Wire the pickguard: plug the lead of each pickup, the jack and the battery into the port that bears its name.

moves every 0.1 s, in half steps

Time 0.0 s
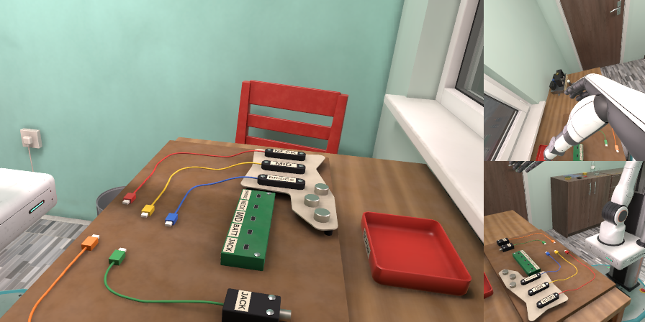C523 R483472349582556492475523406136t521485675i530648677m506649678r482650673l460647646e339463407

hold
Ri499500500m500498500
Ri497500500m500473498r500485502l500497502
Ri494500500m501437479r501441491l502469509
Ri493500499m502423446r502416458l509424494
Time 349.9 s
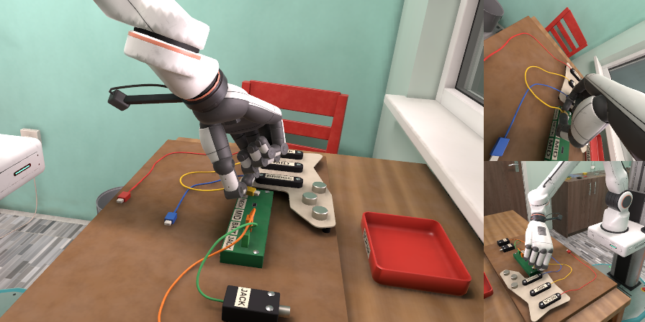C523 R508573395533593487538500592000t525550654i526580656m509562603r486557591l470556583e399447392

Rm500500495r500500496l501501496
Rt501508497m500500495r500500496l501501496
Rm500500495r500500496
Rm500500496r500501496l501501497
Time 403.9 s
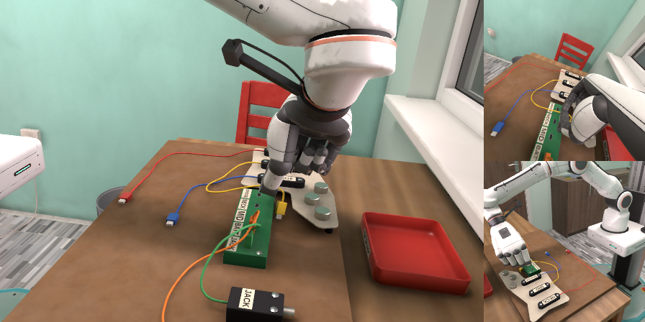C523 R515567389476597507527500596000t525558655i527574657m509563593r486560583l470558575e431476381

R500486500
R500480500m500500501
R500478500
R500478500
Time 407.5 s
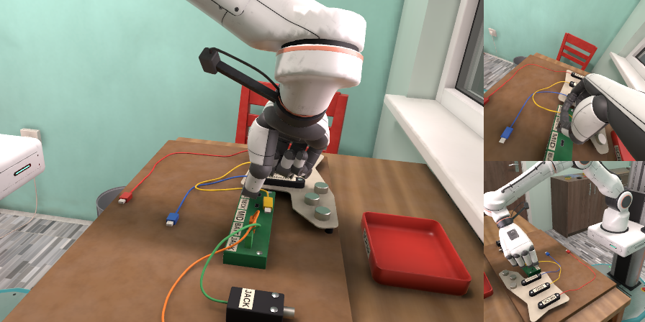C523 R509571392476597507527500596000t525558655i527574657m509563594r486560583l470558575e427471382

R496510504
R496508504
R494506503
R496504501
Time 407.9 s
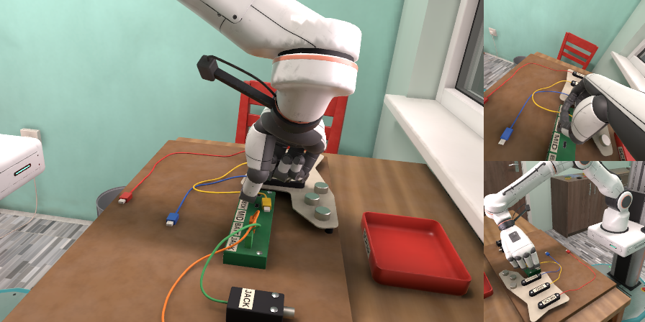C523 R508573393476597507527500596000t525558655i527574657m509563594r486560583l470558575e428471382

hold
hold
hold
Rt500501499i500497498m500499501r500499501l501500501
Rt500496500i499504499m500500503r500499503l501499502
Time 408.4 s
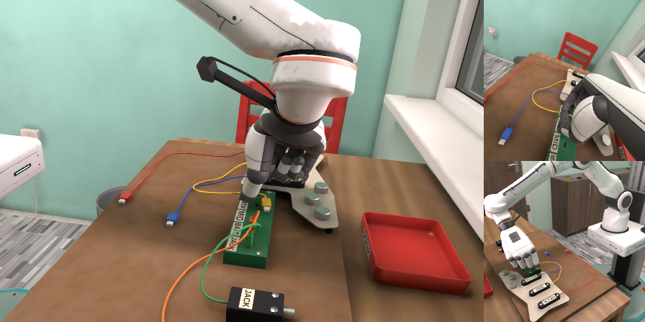C523 R508573393476597507527500596000t524558655i527574657m509563594r486560584l470558576e428471382

Rt500489500i499512499m500499510r500496506l500500505
Rt500488501i498514500r500496506l500500505
Rt500491500m499500507r500497505l500500504
Rm499500503r500500503
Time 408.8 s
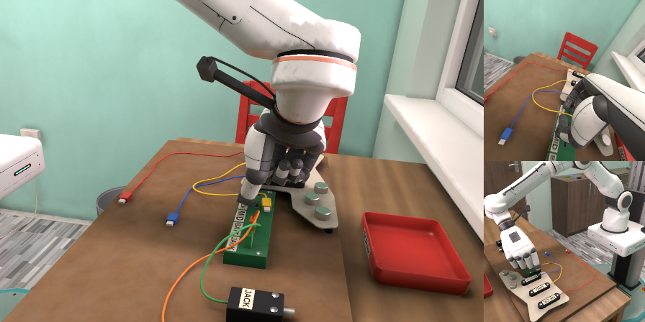C523 R508573393476597507527500596007t524546655i525587657m509562604r486555590l470558581e428471382

Rr500501502l500499502
Rm500500501r500501502
Rr500501502
Rl500499501
hold
Rl501499501
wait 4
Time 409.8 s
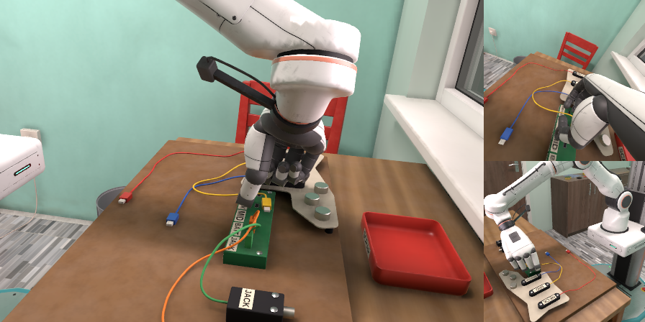C523 R508573393476597507527500596009t524545655i525589657m509562605r486557594l470555584e428471382

R497494500
R497484500
R491474503499500496500
R486468505497496489500
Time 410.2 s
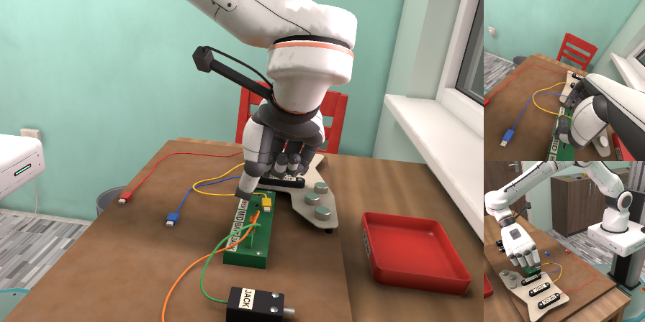C523 R507570393478597506527500596009t524545655i525589657m509562605r486557594l470555584e426468383

R479466510497494483500
R472468514497492477500
R469472514496490473500
R470476512495490474500
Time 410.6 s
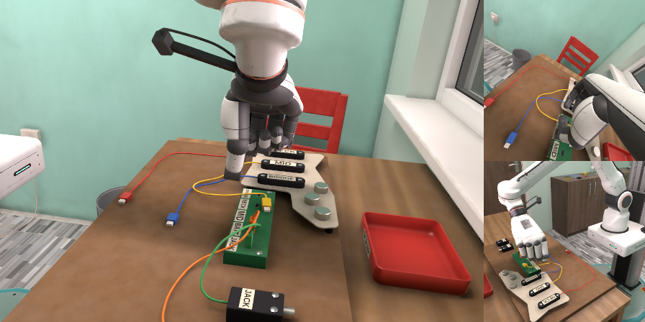C523 R503564395494600502521499598009t524545655i525589657m509562605r486557594l470555584e414457387

R473482510495492477500
R479486507496492482500
R486490503497494489500
R493494501
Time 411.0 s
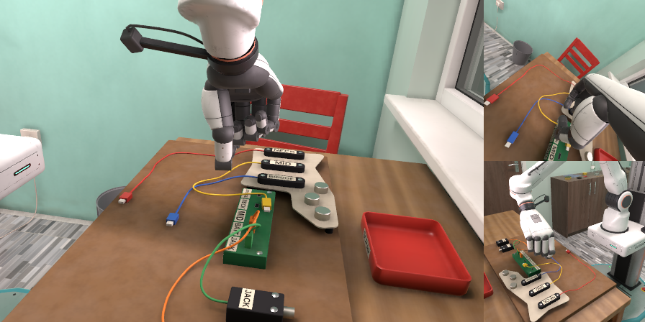C523 R499561397508600498515500599009t524545655i525589657m509562605r486557594l470555584e405450390

hold
R499498501500500500500
hold
hold
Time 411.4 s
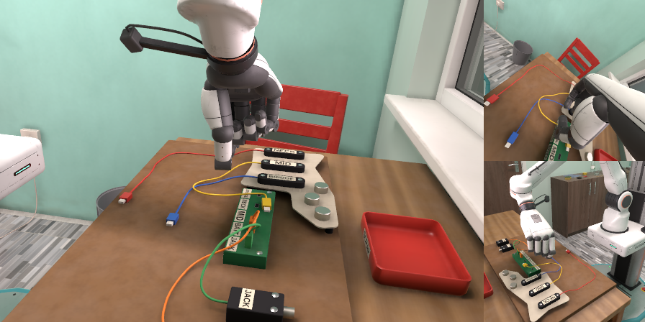C523 R499561397508600498515500599009t524545655i525589657m509562605r486557594l470555584e404450390

R499494499497484503500i500499500
R501492499494470506500
R503494500493466507500
R501496499493464507500
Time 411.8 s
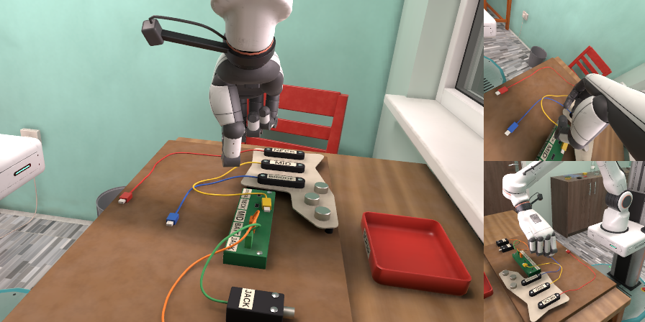C523 R500560397505600495493505600009t524545655i525588657m509562605r486557594l470555584e409453390

R504496499494464508500
R507496499493466510500
R508498500491466508500
R508500500491466508500
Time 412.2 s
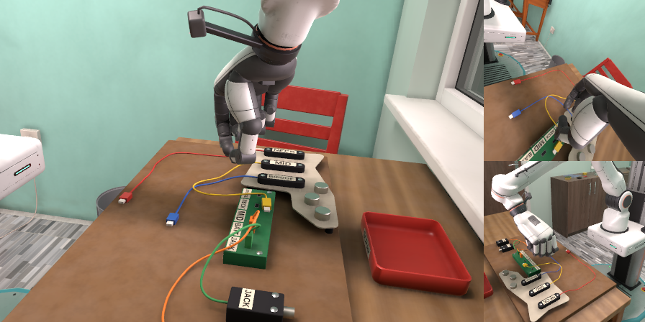C523 R501559397501600491466509594009t524545655i525588657m509562605r486557594l470555584e418459391

R510500499491466508500
R511502500491466508500
R511502500491466508500
R513502499491466508500
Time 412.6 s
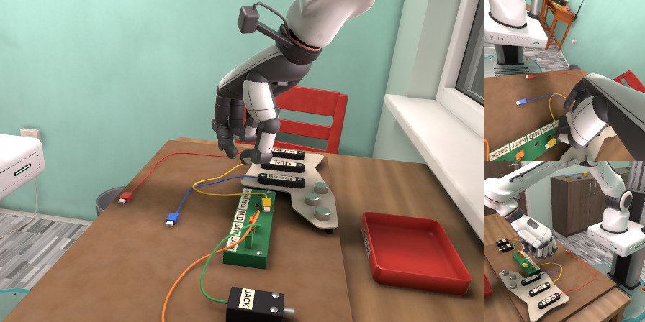C523 R504560397498599484442512581009t524545655i525588657m509562605r486557594l470555584e427467394

R511502497491466508500
R511504497491466508500
R513506499490466510500
R513506499489466508500
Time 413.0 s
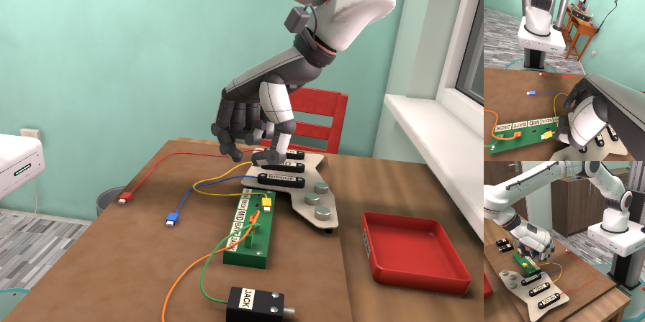C523 R506561396497597477422512562009t524545655i525588657m509562605r486557594l470555584e435476398

R513508499489466508500
R513506496489466508500
R513508496490466510500
R511508497490466510500
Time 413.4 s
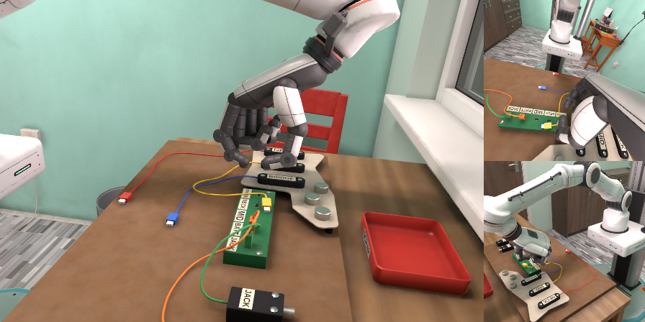C523 R509562395497595470409510541009t524545655i525588657m509562605r486557594l470555584e440485403

R510510499489466508500
R510510499489466508500
R509510497489468508500
R507510496487468510500
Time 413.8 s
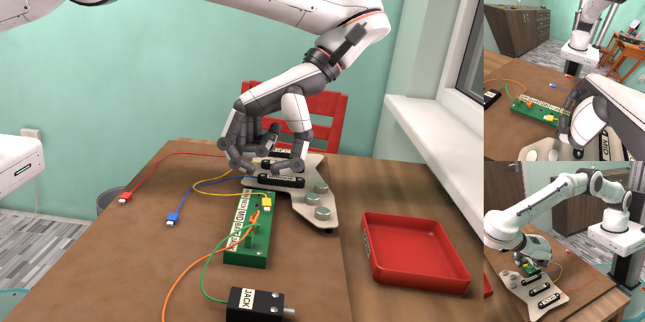C523 R512565394500592461401505513009t524545655i525588657m509562605r486557594l470555584e443492409

R504510496487466510500
R504512496489468508500
R503512494493480504500
R502516493
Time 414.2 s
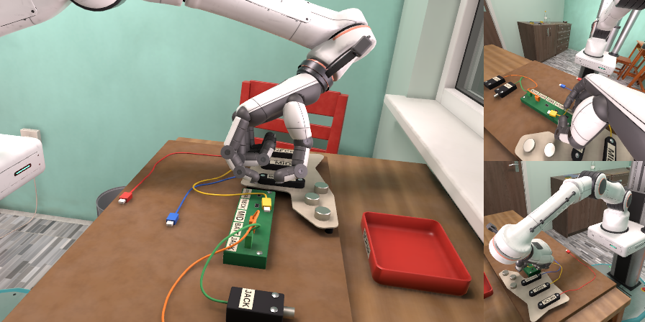C523 R513568393503589455400500493009t524545655i525588657m509562605r486557594l470555584e443494414

R500510494
hold
hold
hold
hold
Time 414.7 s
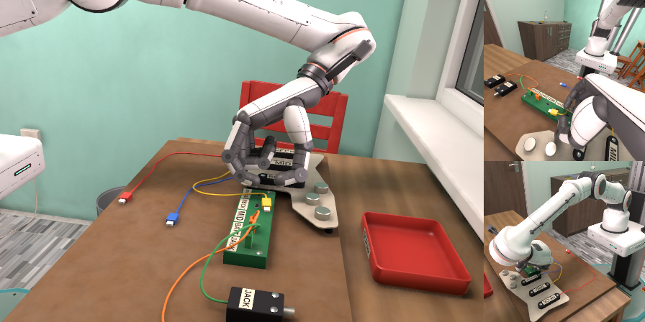C523 R514569393503589455400500494009t524545655i525588657m509562605r486557594l470555584e444494414

R497500494
R497502489
R497504489500498500500
R497504489
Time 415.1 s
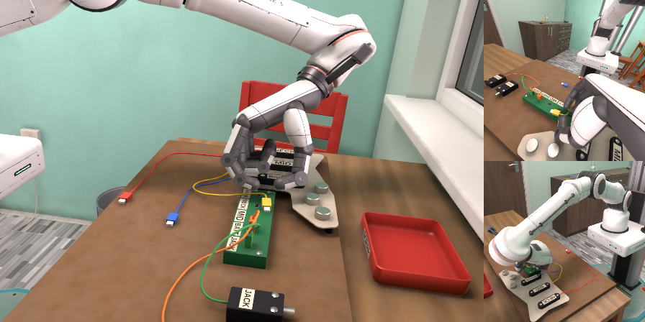C523 R514571391503589455400500493009t524545655i525588657m509562605r486557594l470555584e444494413

R497502489
R497502489
R496502490
R496502490500498500500
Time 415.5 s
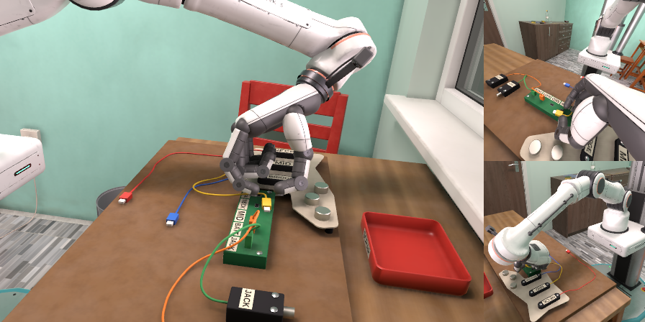C523 R513571389503589455400500493009t524545655i525588657m509562605r486557594l470555584e444493412

R497502489
R497504489
R496504490
R497504494
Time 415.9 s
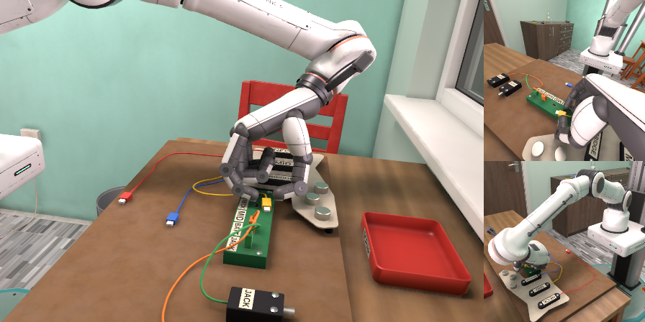C523 R513573387504589455400500492009t524545655i525588657m509562605r486557594l470555584e443493411

R499504496
R497504497
R497504500
R497502500
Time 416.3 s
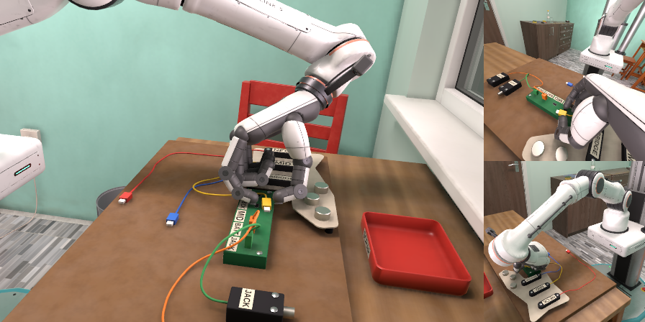C523 R513574387504589455400500492009t524545655i525588657m509562605r486557594l470555584e444493411

R499502499
hold
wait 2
Rt500505500i501494500
hold
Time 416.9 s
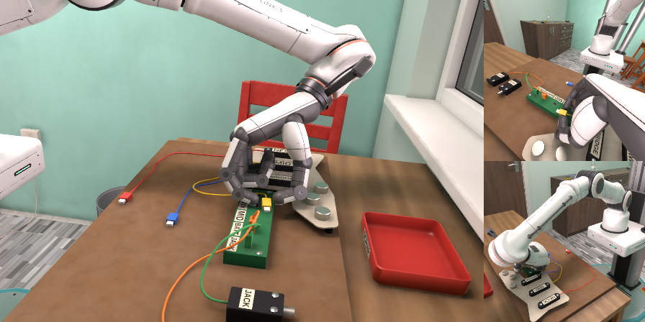C523 R513574386504589455400500492009t524545655i525588657m509562605r486557594l470555584e444494411

Ri501494499
Rt500503500i501494499
Rt500498500i500499499
Rt500501498i500497498m500500499r500501499l500500499
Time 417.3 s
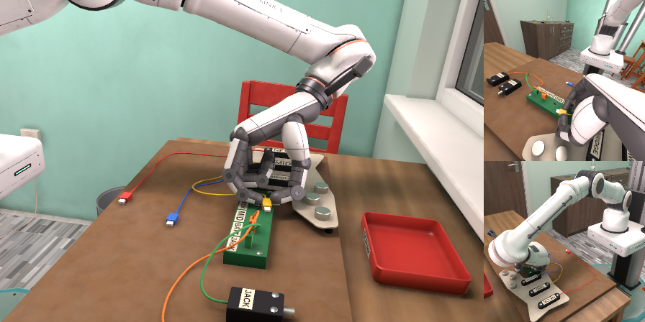C523 R513574386504589455400500492001t524549655i526581657m509562605r486557594l470555584e444494411

Rt501505497i501495497m500500495r500500496l500500497
Rt501508496i501493496l501500496
Rm500500495r500500496l501501496
Rt501508497i501492497m500500496r500500496l501501496
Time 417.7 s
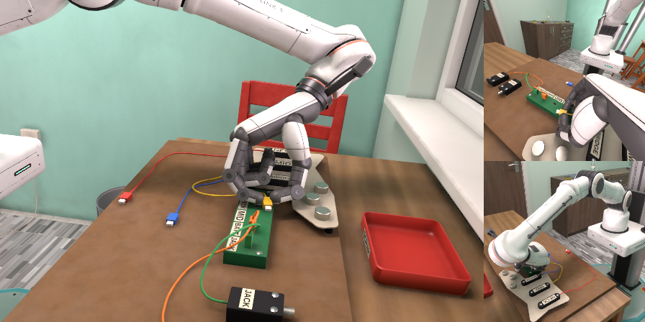C523 R513574386504589455400500492000t524550653i526580656m509562600r486557590l470556580e444494411

Rm500500496r500500496
Rm500500496r499501496l500501497
Rm500500496r499501496l500501497
R497494500m500500496r500501496l500501497
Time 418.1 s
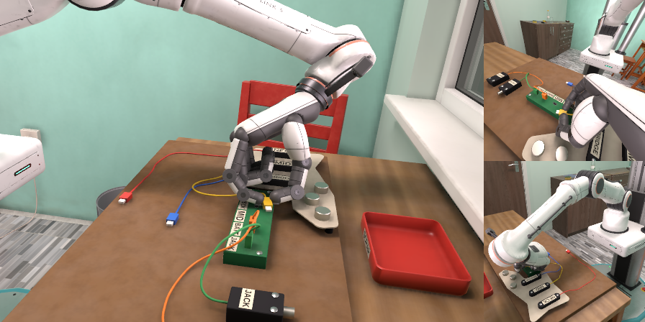C523 R513574386504589455400500492000t524550653i526580656m509562595r486557585l470557576e444494411

R496484499506502500500m500500496r500501496l500501497
R494478497514508497500m500501496l500501497
R494478494523514495500
R493484496530518493500m500502498r499502498l500501499
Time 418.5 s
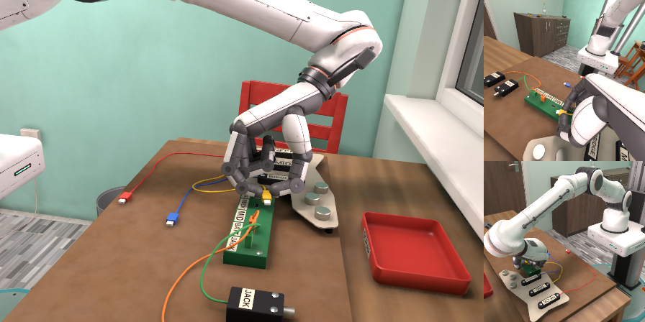C523 R513571387503593463400502497000t524550653i526580656m509563590r486558581l469559573e443490408

R493484496533518493500
R493486496533518493500
R492486494531520492500r500502499
R492488494530520490500
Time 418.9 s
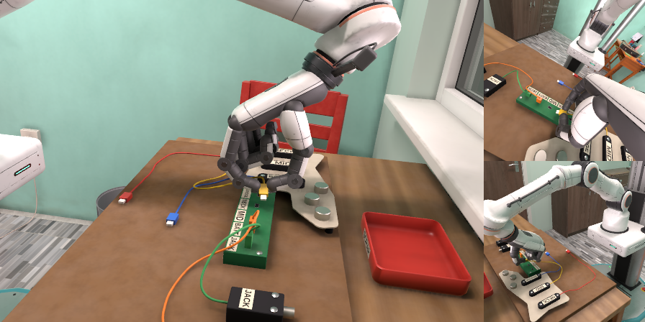C523 R512568387505599486401507513001t524550653i526580656m509564589r486560580l469559572e440484400

R492488494530520490500
R490490496531520489500
R490490496530520488500
R490490496527522488500
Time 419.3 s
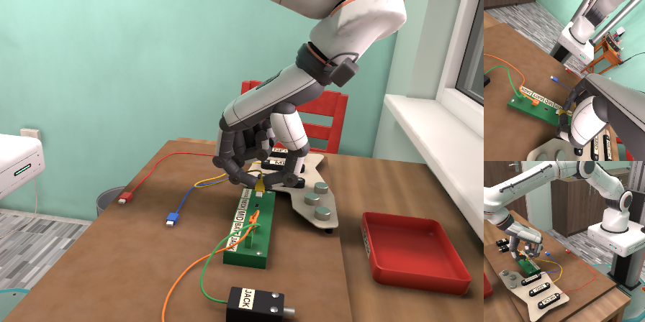C523 R511566387514599507405511530001t524550653i526580656m509564589r486561579l469560572e435477392

R490492496527522488500
R489492494527522485500
R490492493527522485500
R490494496524522485500
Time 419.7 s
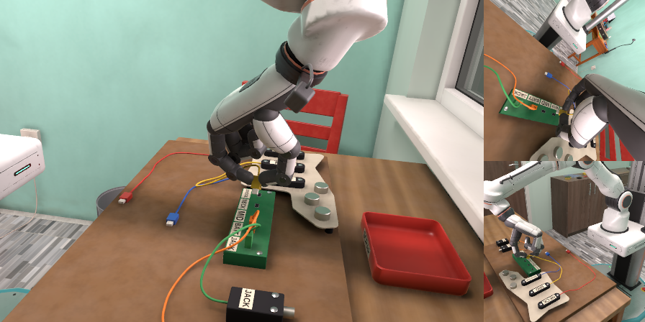C523 R510564387527594523413513548001t524550653i526580656m509564589r486561579l469560572e427469386

R490496496524524485500
R490494496523524483500
R492494494523524483500
R490496496521524485500
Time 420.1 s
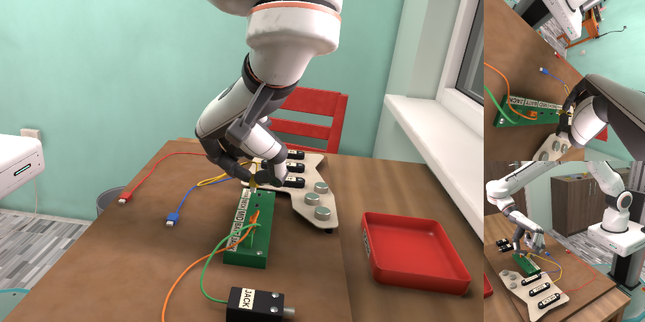C523 R510563386543585531426514565001t524550653i526580656m509564589r486561579l469560572e419463381

R490498496520526483500
R490498496519526482500
R490498496519526482500
R493498496517526483500
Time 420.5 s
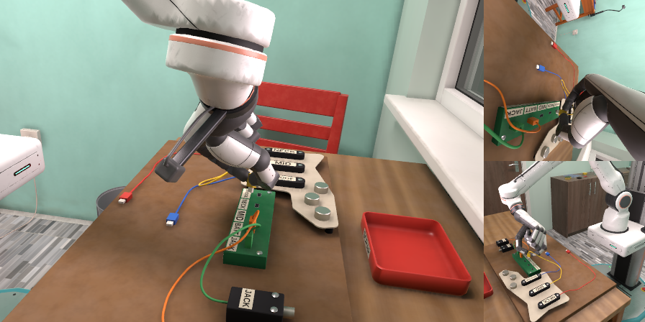C523 R509562385560573532442512581001t524550653i526580656m509564589r486561579l469560572e411457379

R493498496517528483500
R493500496517530483500
R493500496514530483500
R493500496513528485500
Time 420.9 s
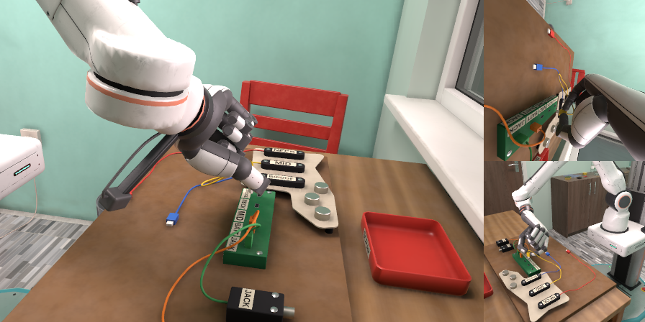C523 R509562383575561525463507593001t524550653i526580656m509564589r486561579l469560572e404453378

R494500497513530485500t501508497i502491496
R496504496512532483500
R496504496512532483500
R497504494511532486500
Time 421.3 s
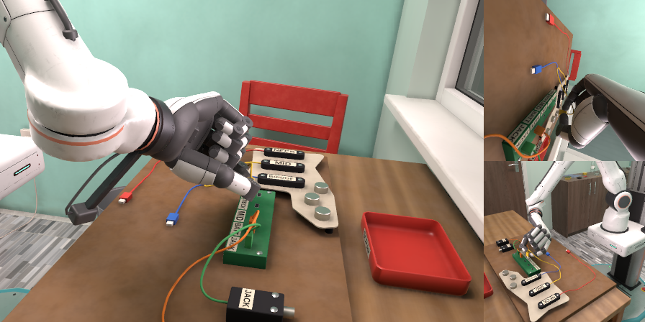C523 R509562381586550511487501599001t524550654i527580657m509564589r486561579l469560572e399450379

R499504493510532487500
R499506493507530487500
R500510492506528489500
R504512490504522493500
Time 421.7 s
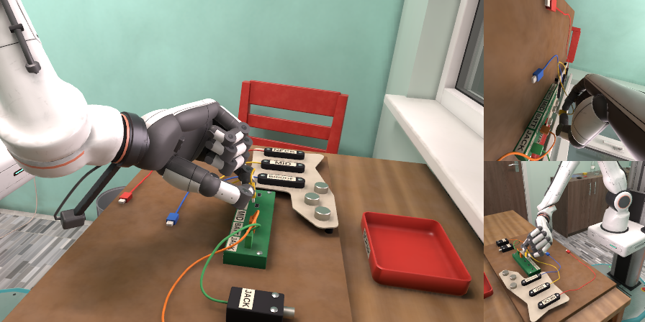C523 R510563378591542493510495599001t524550654i527580657m509564589r486561579l469560572e398449380

R506514489503510497500
R504512490
hold
hold
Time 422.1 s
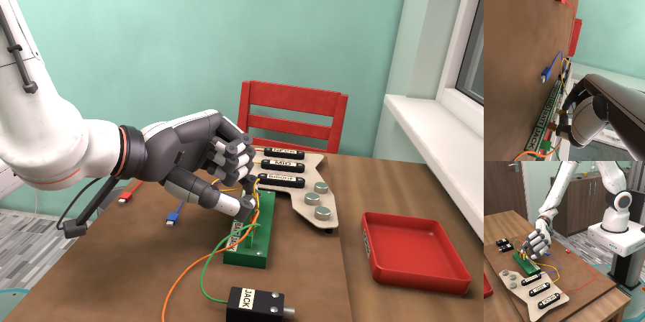C523 R511566376591541489515493599001t524550654i527580657m509564589r486561579l469560572e400451379

hold
R499498501
hold
hold
R499498501
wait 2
R500500500501500507500
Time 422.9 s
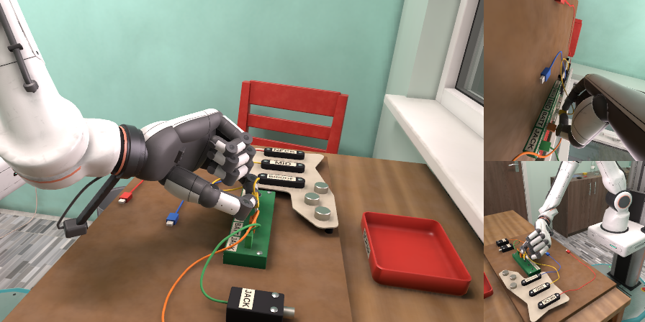C523 R511566376591541490514493599001t524550654i527580657m509564589r486561579l469560572e400451379

R503502500501500516500
R503502500503500517500
R500504500503500514500
hold
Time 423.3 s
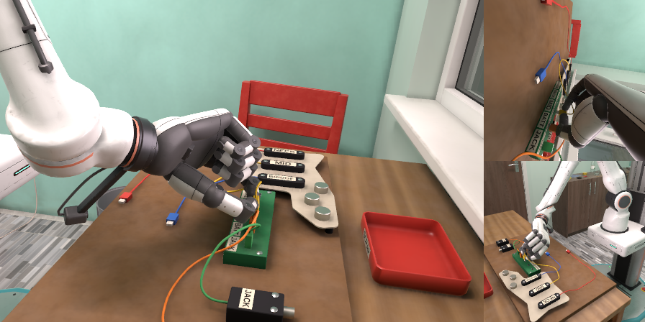C523 R511567376586551490515493599001t524550654i527580657m509564589r486561579l469560572e399450380

hold
hold
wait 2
R499500499500496500500
R497502497500494500500
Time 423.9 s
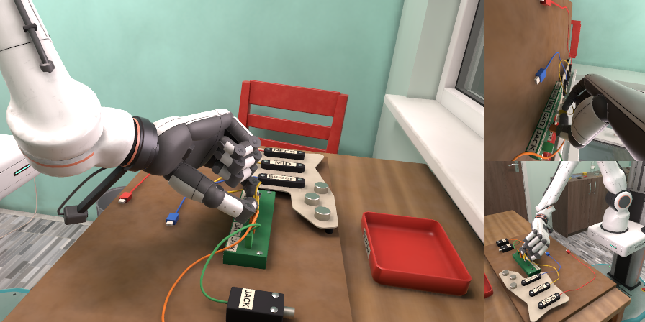C523 R511568376585551491514493599001t524550654i527580657m509564589r486561579l469560572e400450380

R497502497500496500500
R499502499
R500502500500498500500
hold
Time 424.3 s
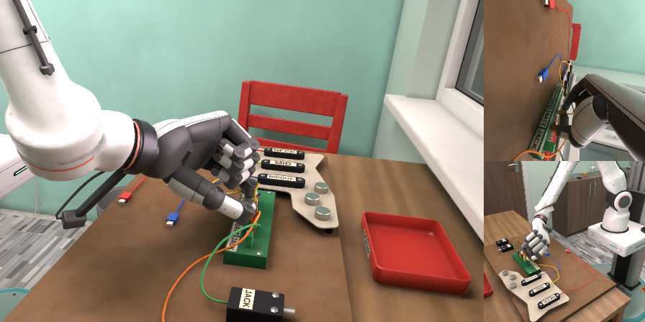C523 R511568376585551493512494599000t523550653i527580657m509564589r486561579l469560572e400450379

R501500501501496499500
R501502501
R501502499500498500500
hold
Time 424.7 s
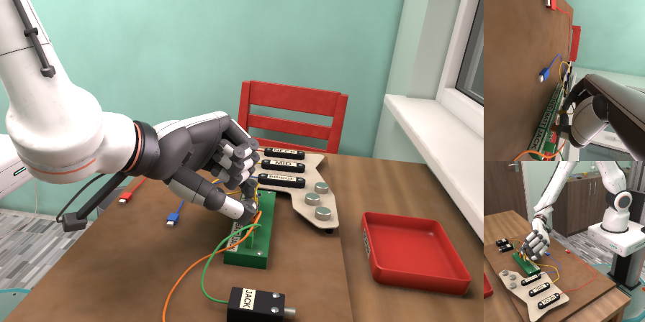C523 R511568376586551494510494599000t523550653i527580657m509564589r486561579l469560572e401451379

R501502499501504501500
R500502500503508500500
R500504500501504499500
R500502500500498500500
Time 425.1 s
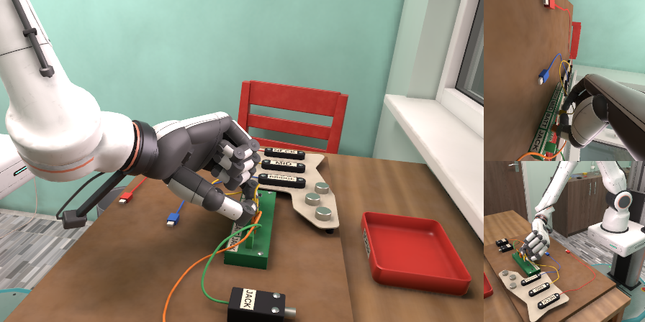C523 R511569376585551492513493599000t523550653i527580657m509564589r486561579l469560572e400451379

R500502500500496500500
hold
hold
Rt503513495i502487493
Rt503515494i502485491
